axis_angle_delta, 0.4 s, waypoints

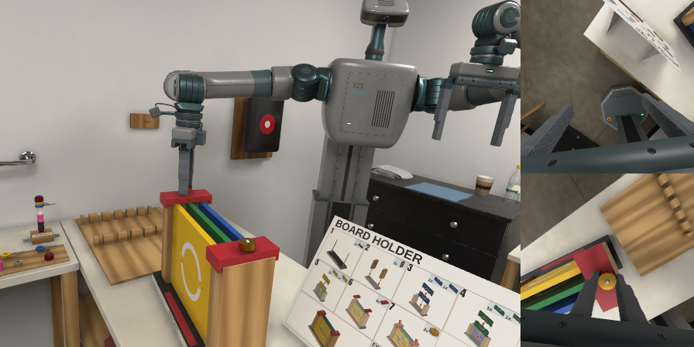R 480 -546 284, 0 0 -100, -100 -2 0, 31. L 504 134 496, 0 0 -100, 0 -100 0, 128. Base. Camera 1304 -317 551, -97 -4 -24, -6 99 10

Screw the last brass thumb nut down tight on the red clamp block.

right position: 0.0 0.0 0.0; rotation: 0.00 0.00 -1.00 24.2; gripper: 0.0
left position: 0.0 0.0 0.0; rotation: -0.83 -0.55 -0.10 0.1
base: 0.0 0.0 0.0
